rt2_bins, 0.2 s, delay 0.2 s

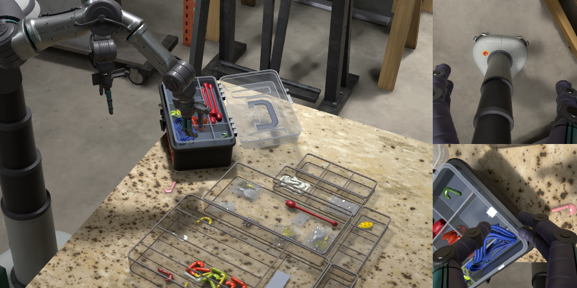R 439 -351 1050, 27 -3 -96, -74 -64 -19, 22, tips 0 -17 96, 8 16 97, -8 16 96. L 276 -14 938, 0 0 -100, 0 -100 0, 83, tips 0 50 96, 8 -49 97, -8 -49 97. Camera -24 -1728 2179, 27 73 -63, 95 -32 4

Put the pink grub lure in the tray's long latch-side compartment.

0 113 122 115 136 142 71 187 128 128 128 128 128 128 128 128 128 128 128 128 128 128 128 0 128 128 128 128 128 128 128 128 128
